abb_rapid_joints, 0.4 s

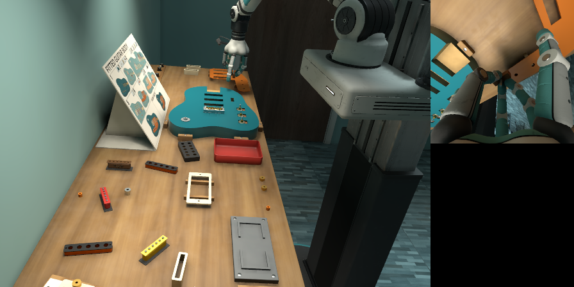R joints 71 60 73 0 47 115, 274 -613 92, 0 0 -100, -99 10 0, 9, tips 0 -14 147, 90 -30 145, 8 9 146, -7 9 146, -89 -29 145. Torso joints 830. Base. Camera 548 929 600, -12 -86 -49, -99 10 7
MoveAbsJ [70.8,59.7,73.3,0.2,46.7,114.8], vmax, fine, tool0;
g_MoveTo 9.1;
Set_thumb [0.0,-14.0,146.6];
Set_index [90.1,-29.6,145.1];
Set_middle [7.5,9.2,146.1];
Set_ring [-7.3,9.1,146.3];
Set_little [-88.8,-28.6,144.9];
Set_torso [830.5];
Set_base [0.0,0.0,0.0];

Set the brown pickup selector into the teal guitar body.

MoveAbsJ [70.9,59.8,73.2,0.2,46.8,114.8], vmax, fine, tool0;
g_MoveTo 0.0;
Set_thumb [0.0,-2.0,140.6];
Set_index [90.0,-29.7,145.1];
Set_middle [5.4,0.9,141.4];
Set_ring [-5.2,0.8,141.7];
Set_little [-88.9,-28.6,144.8];
Set_base [9.3,101.6,-0.2];
